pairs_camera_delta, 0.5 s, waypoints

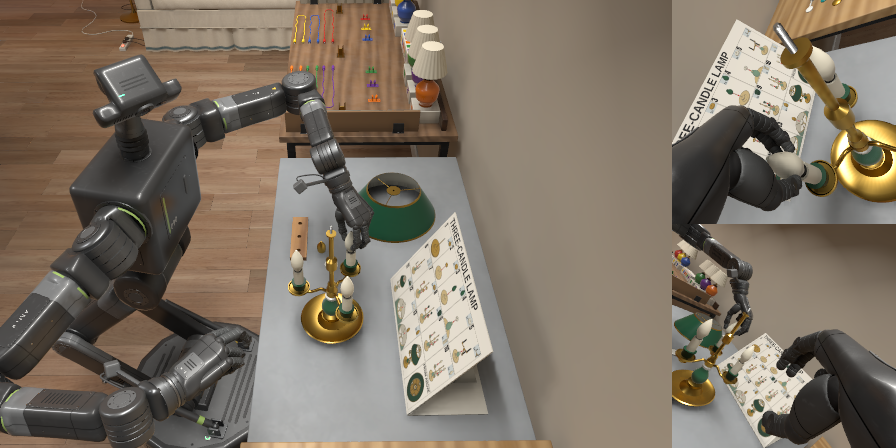R -191 243 992, 43 22 87, 51 -86 -3, 49, tips 15 15 124, 24 79 125, 6 78 125, -10 40 66, -22 39 60. L 36 42 1352, -1 72 69, -66 -52 54, 24, tips 16 -28 124, 24 -67 125, 6 -67 125, -9 -40 59, -21 -40 54. Base. Camera 1197, 0 -73 -69

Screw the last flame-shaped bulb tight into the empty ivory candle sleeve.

R: position x=+0 y=+0 z=+0 thumb thumb_x=+0 thumb_y=+0 thumb_z=+0 index index_x=+0 index_y=+0 index_z=+0 middle middle_x=+0 middle_y=+0 middle_z=+0 ring ring_x=+0 ring_y=+0 ring_z=+0 little little_x=+0 little_y=+0 little_z=+0 | L: position x=+2 y=+0 z=+0 rotation rx=-0.7 ry=+35.9 rz=+33.9 grip=-15 thumb thumb_x=-1 thumb_y=-9 thumb_z=-2 index index_x=+0 index_y=+3 index_z=-1 middle middle_x=+0 middle_y=+5 middle_z=-1 ring ring_x=-1 ring_y=-1 ring_z=-2 little little_x=+0 little_y=-1 little_z=-3 | base forward=+0 left=+0 turn_left=+0.0
